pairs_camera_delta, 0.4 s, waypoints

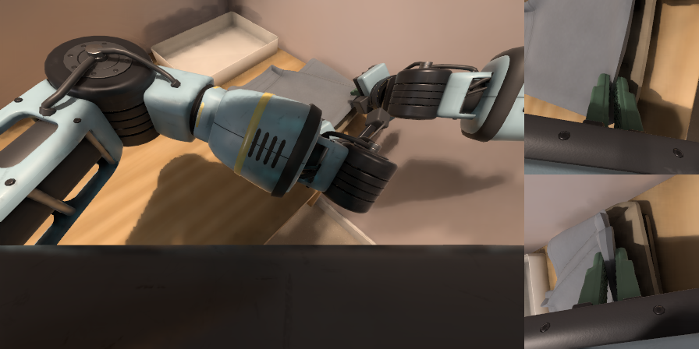R 246 -204 511, 0 -37 93, 58 76 30, 11. L 121 -74 447, 1 -37 93, 57 76 30, 7. Base. Head 0 62. Camera 1216, 0 -47 -88

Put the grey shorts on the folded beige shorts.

R: position x=+4 y=+3 z=+0 rotation rx=-0.6 ry=+0.8 rz=+0.2 grip=-5 | L: position x=+2 y=+5 z=-1 rotation rx=-1.0 ry=+0.6 rz=-0.2 grip=-2 | base forward=+0 left=+0 turn_left=+0.0
